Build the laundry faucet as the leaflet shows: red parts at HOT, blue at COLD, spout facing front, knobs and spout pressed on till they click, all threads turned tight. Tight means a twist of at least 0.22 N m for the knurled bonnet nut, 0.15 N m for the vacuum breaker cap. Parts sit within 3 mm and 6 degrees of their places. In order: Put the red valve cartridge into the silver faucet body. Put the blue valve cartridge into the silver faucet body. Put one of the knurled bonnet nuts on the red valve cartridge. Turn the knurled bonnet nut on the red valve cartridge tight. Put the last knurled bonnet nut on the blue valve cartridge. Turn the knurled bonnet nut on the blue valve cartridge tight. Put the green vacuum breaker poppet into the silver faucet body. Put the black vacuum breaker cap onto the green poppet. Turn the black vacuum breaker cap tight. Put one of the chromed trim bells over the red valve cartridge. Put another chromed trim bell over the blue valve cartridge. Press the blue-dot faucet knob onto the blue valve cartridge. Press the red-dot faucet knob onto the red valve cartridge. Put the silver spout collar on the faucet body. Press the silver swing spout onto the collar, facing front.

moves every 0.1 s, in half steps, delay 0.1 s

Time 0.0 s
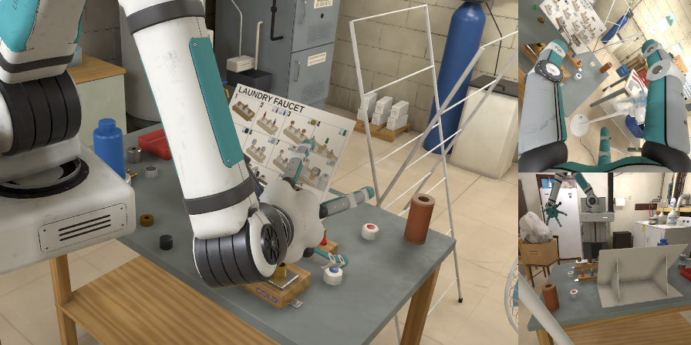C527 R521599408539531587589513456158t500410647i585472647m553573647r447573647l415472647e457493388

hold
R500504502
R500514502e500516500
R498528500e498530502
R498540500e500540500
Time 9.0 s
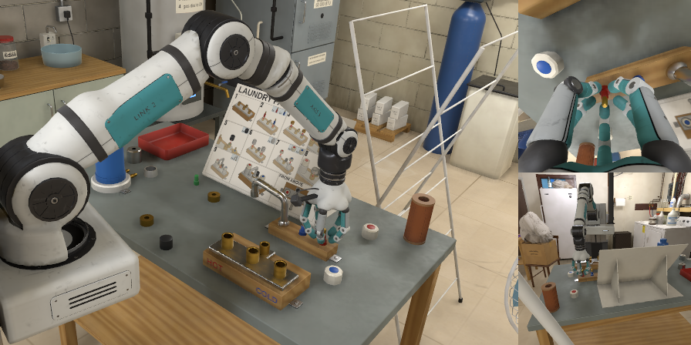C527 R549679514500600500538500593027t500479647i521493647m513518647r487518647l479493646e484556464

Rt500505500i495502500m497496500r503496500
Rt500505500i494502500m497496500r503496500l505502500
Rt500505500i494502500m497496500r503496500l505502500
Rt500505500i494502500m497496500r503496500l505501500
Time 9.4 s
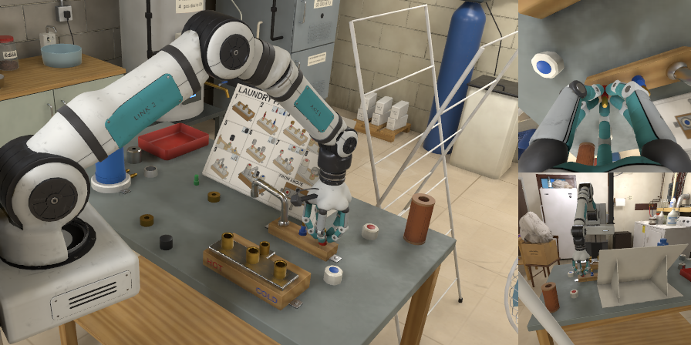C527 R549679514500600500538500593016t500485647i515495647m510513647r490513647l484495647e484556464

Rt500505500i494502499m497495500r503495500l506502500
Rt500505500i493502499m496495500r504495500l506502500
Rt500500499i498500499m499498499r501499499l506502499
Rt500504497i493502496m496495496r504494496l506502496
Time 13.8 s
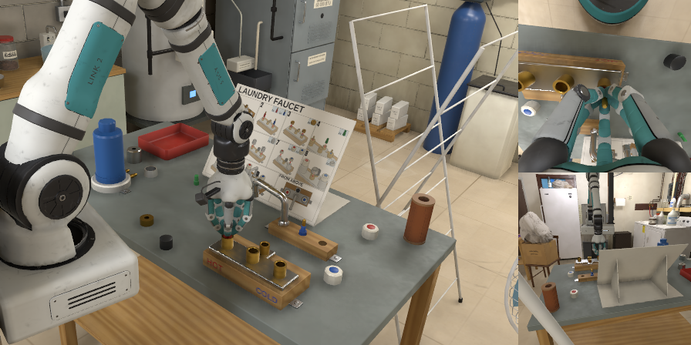C527 R491667498500600500497500600007t500489647i510497647m507509647r493510647l489496647e452523451

hold
Rt500500499i500500499m500501499r500501499l499500499
Rt500499499i501500499m501501499r499501499
Rt500495499i505499499m503504499r497504499l496499499
Rt500491500i510497499m505507500r495506500l492497500
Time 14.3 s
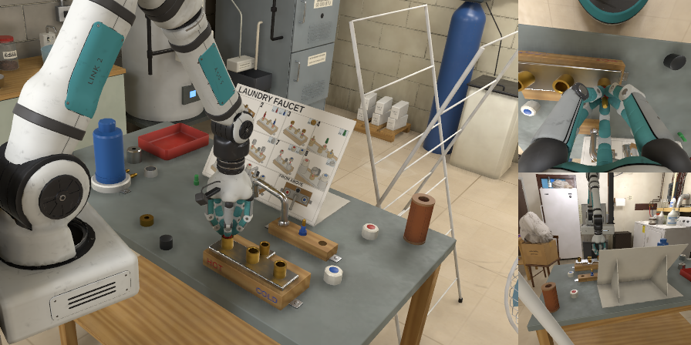C527 R491667498500600500497500600012t500487646i512496647m508511647r492512647l487496647e452523451

Rt500489501i511496500m506509500r494508500l490497500
Rt500491500i510497500r495507500l491497500
Rt500495500m503505500l494498500
Ri503499500
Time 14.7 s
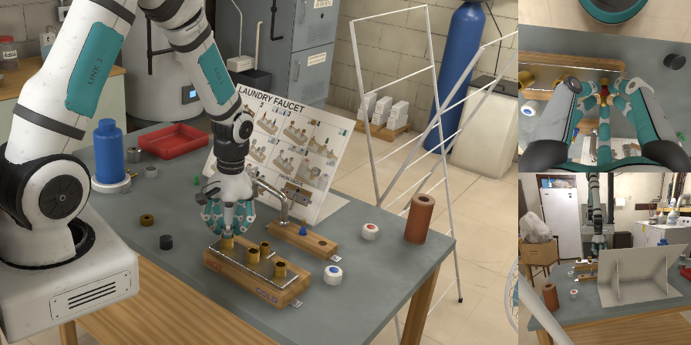C527 R491667498500600500497500600028t500478647i521493646m513518646r487518646l479493646e452523451

hold
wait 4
R501496496
R501486496
R498468498
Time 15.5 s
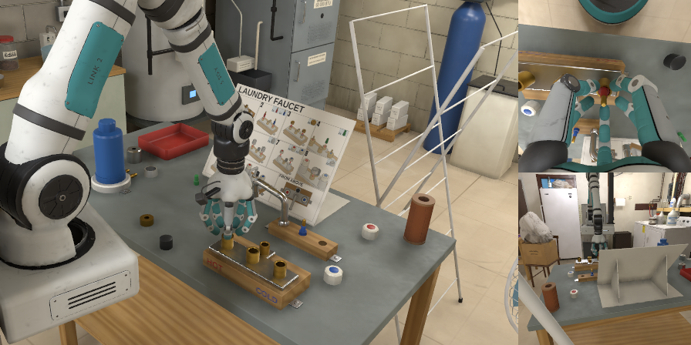C527 R491667498500600500497500600036t500475646i525492646m515521646r485521646l475492646e452523451

R511452506500504500500
R534444523500510500500
R559454540502518500500
R580478551502522498500
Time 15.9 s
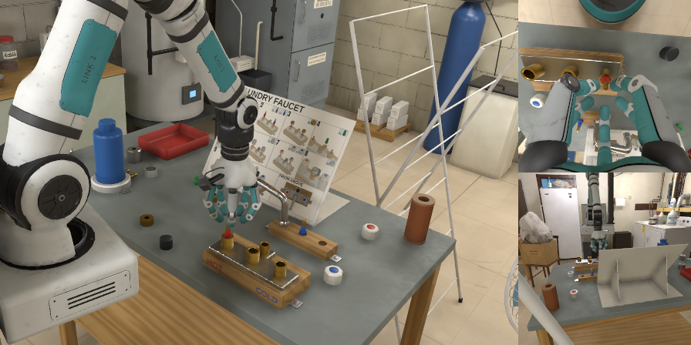C527 R493660499500600500499500600036t500474646i525492646m515521646r485521646l475492646e449521447

R591496555503522496500
R593506553503522496500
R594508549504524499500
R595504547502524498500
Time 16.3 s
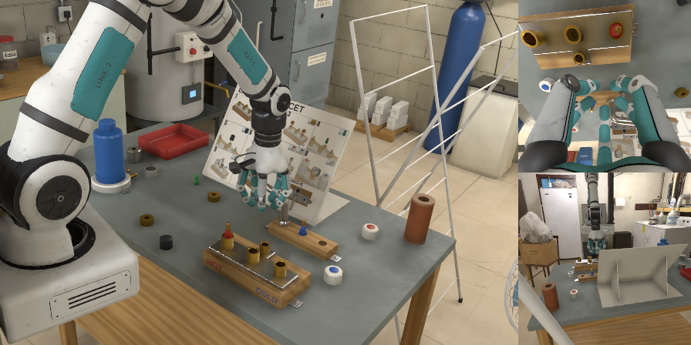C527 R514656512502600502517498599036t500474646i525492646m515521646r485521646l475492646e459528454

R593506545500524500500
R585516544498524502500
R561528531498520502500
R528538512
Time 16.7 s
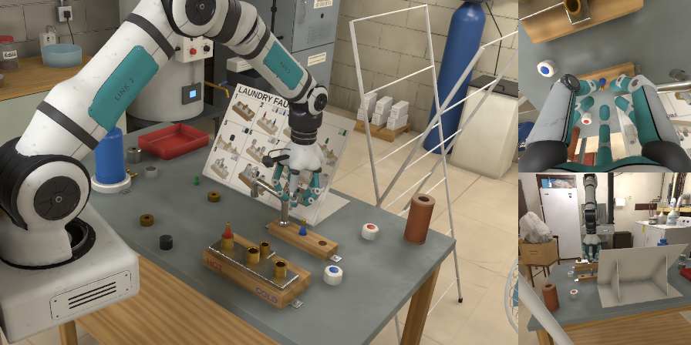C527 R534659522501600501535499594036t500474646i525492646m515521646r485521646l475492646e471541463

R504532499
R497514495
hold
R500498498
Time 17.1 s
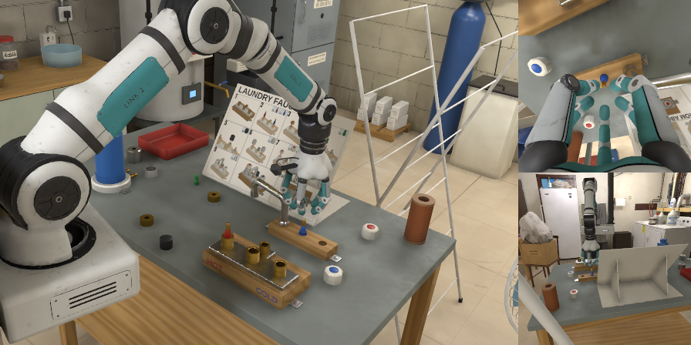C527 R537665524500600500539500592036t500475646i525492646m515521646r485521646l475492646e475546465

hold
R500506498
R500516498500500502500
R500530498
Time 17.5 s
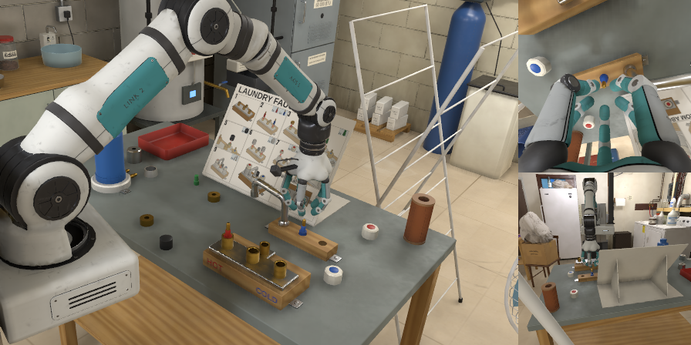C527 R538666524501600500538500592036t500475646i525492646m515521646r485521646l475492646e475547465

R501540496
R501540496
R500536498
R500528498
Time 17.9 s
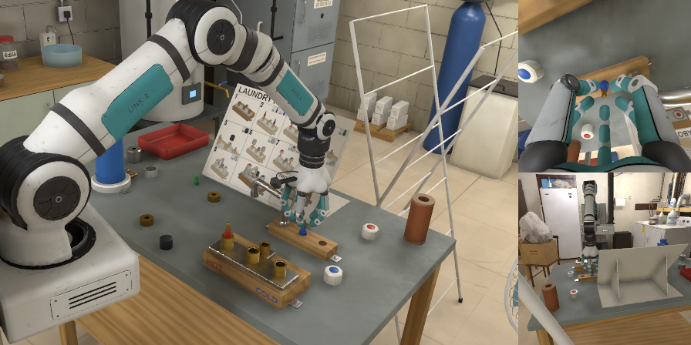C527 R538675524500600500538500592036t500475646i525492646m515521646r485521646l475492646e477551467

R498522498
R498512498
R498504498
hold
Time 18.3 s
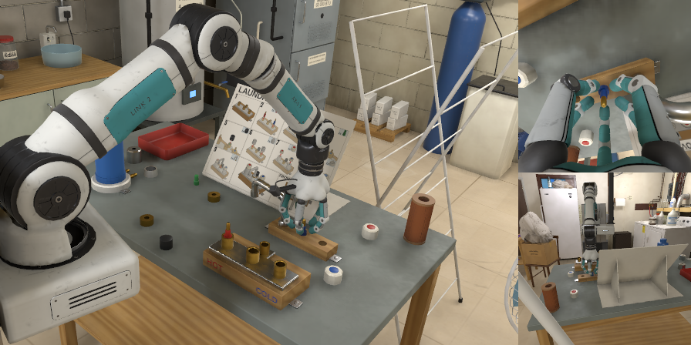C527 R538679524500600500538500592036t500475646i525492646m515521646r485521646l475492646e479554469

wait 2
Rt500503500i497501500m499498500r502498500l503501500
Rt500504500i496501500m498497500r503496500l504501500
Rt500504500i496501500m498497500l504501500
Rt500504500i496501500m498496500r503496500l504501500
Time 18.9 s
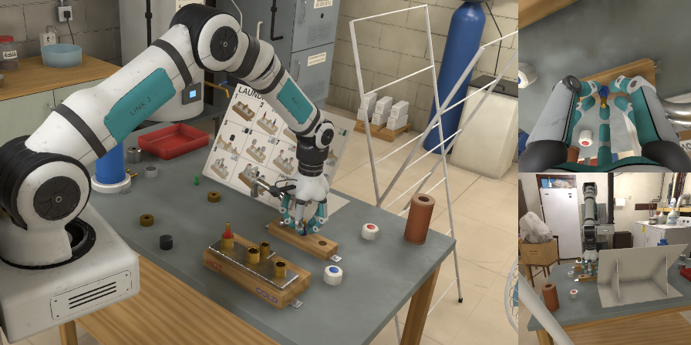C527 R538679524500600500538500592031t500477646i523493646m514520646r486519647l477493646e479554469

Rt500504500i496501500m498496500r503496500l504501500
Rt500504500i496501500m498496500r503496500l504501500
Rt500504500i495501500m497496500r503496500l505502500
Rt500504500i495502500r503496500l505502500
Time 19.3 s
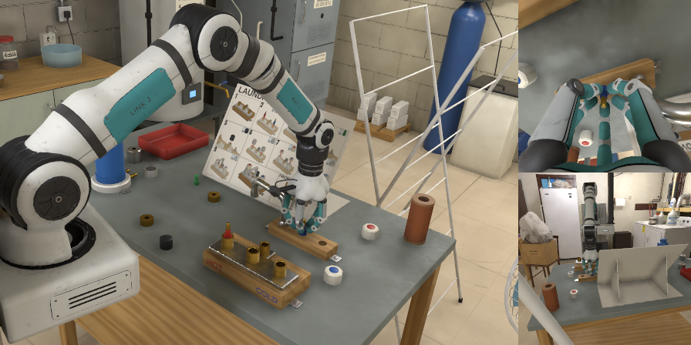C527 R538679524500600500538500592021t500482646i518494647m512516646r490515647l482494647e479554469

Rt500504500i495502500m497496500r503496500l505502500
Rt500504500i495502500m497496500r503496500l505502500
Rt500504500i495502500m497496500r503495500l505502500
Rt500505500i495502500m497496500r503495500l505502500
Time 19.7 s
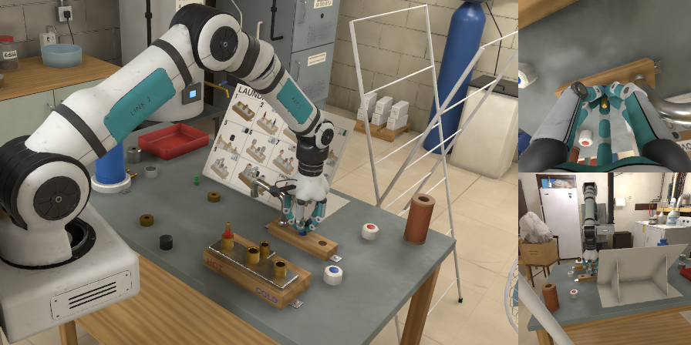C527 R538679524500600500538500592012t500486646i513496647m509512647r492511647l486496647e479554469

Rt500499500m497496500r500499499l501500499
Ri499500499m496495500
Rt500506497i491503495m495494496r506491495l509503495
Rt500512494i486505491m492490491r510486491l516505491
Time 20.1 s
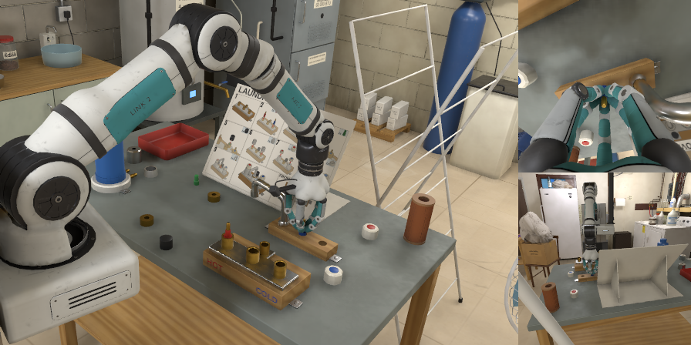C527 R538679524500600500538500592010t500486647i512496648m507509648r492510647l487496647e479554469

Ri485505491m492489490r511486491l517506491
hold
R501488496
R501472496r509486491l515504491
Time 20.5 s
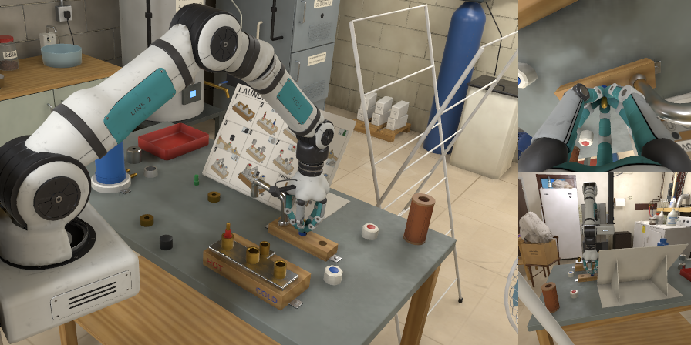C527 R538679524500600500538500592007t500488647i511497647m507509647r494509647l489497647e479554469

R498450491502498500500
R497430483502494498500
R492432458503490496500
R486450426503484495500
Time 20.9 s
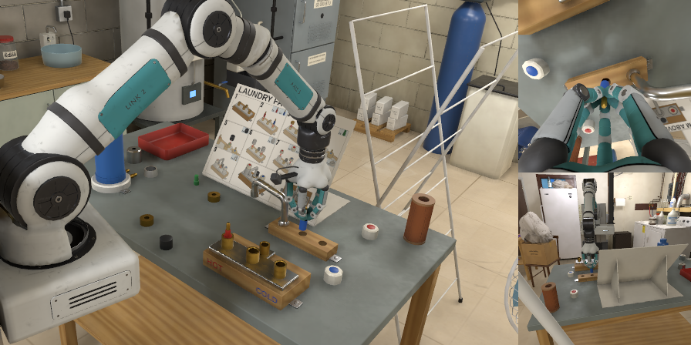C527 R538668522501600501536498593007t500488647i511497647m507509647r494509648l489496647e476548465

R480466404505480495500m492490492r509486490l515505491
R477470400503480495500
R475470403501480494500
R470470406498478498500t500511494i484505490m491489492r510484489l517505490
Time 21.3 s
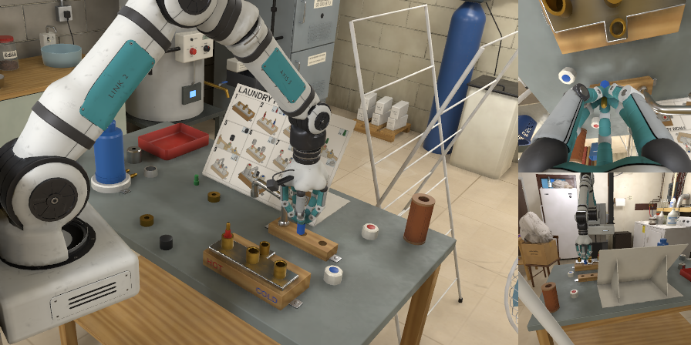C527 R533660502505600505522494597007t500488647i511497647m507509647r494509648l489497647e469533453

R465470407496478501500i485505490m492490492r510485489l516505490
R464466407495482503500t500512493i483506489m491489491r511484488l518506489
R464472413495484507500t500513492i482506488m490487489r512482486l519506487
R466486424492486509500t501514492i481506487m489486489r512481485l520506486
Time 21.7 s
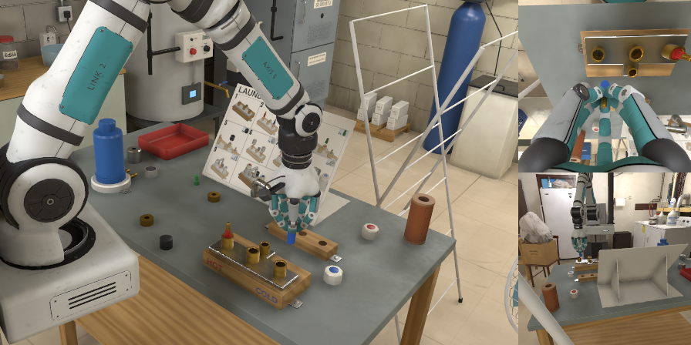C527 R526655485505600504508496600006t500488647i511497647m507509647r494509648l489497647e460523441

R474506446495490507500
R489526475497494504500t501513492i481506488m489487490l520506487
R497528493498498502500t501512494i484505490m491489492r511483488l517505489
Rt501510495i487504492m493491494r509485490l515504491
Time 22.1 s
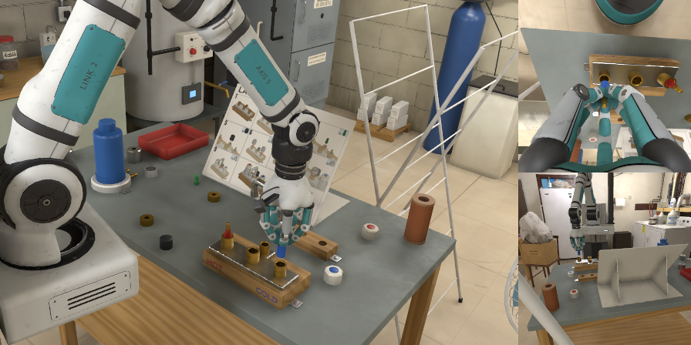C527 R521657473500600501500499600006t500489647i511497647m507509647r494509647l489497647e458521437

Rt501510495i486505492
R498498498t501510494r509485489
Rt501510494m492491493
R500504498
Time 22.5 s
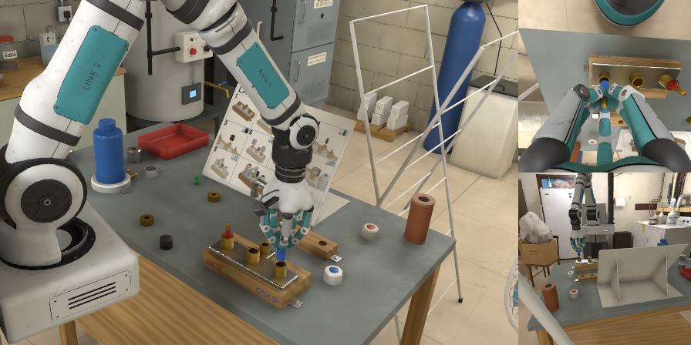C527 R521657473500600500500500600007t500489647i511497647m507509647r494509648l489497647e459522438

R500514498
R500524498
R498528498
R498526498
